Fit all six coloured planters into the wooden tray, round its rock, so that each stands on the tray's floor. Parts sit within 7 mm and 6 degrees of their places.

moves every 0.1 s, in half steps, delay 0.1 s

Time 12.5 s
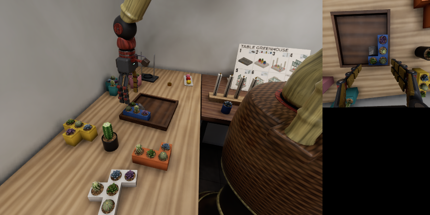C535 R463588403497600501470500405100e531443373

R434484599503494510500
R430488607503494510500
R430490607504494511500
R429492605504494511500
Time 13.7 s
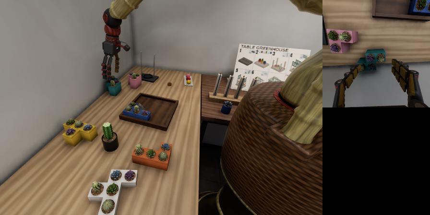C535 R431585450483599503479499402100e522470394

hold
R502512499503498501500
R502530499
R503550497
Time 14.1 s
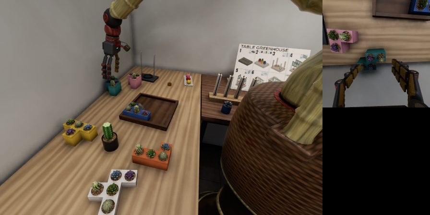C535 R431586450482598504479500402100e522470394

R502558499
R504560499
R504554499501500502470
R504538499
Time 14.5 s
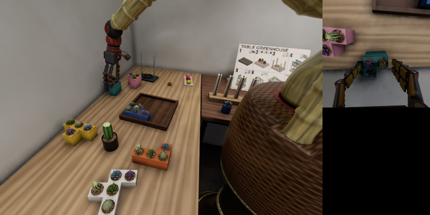C535 R431599451483598504480500402100e520481396

R505522496
R503506497
hold
hold
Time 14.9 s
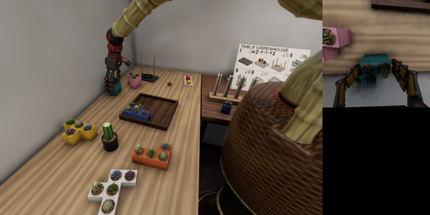C535 R431604450482598504480500402096e519483396

hold
R504496499
hold
hold
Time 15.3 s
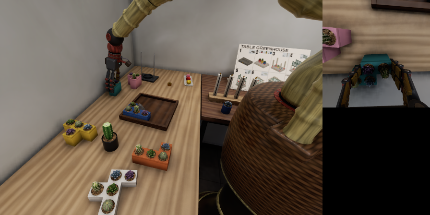C535 R431604450482598504480501402082e519483396

hold
R509476495500504500500
R518452490500510500500
R533426485501524502500
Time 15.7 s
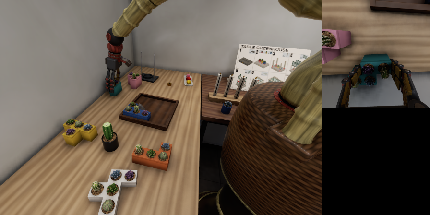C535 R432603450483598504478500402082e520482396

R553414474500536500500
R572418464500548500500
R581428459501554497500
R585450458499558498500
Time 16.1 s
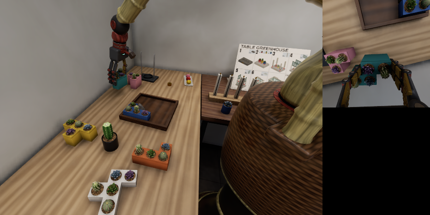C535 R445587443484598510447500415082e528456389

R585470458499560498500
R585488458499560498500
R585496458499560498500
R587504457500560500500
